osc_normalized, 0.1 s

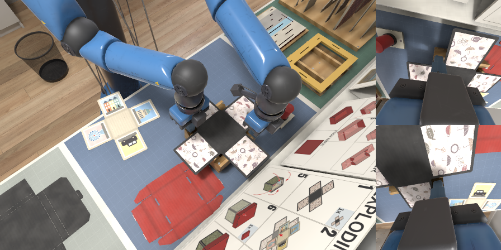R 529 -69 75, 0 0 -100, -1 -100 0, 0. L 667 58 75, 0 0 -100, -2 -100 0, 0. Base. Camera 759 -272 694, -34 29 -89, 66 75 -1

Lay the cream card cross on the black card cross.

[-0.003, -0.004, 0.034, 0.000, 0.000, 0.000, 1.00, -0.002, 0.003, 0.031, 0.000, 0.000, 0.000, 1.00, 0.000, 0.000, 0.000]
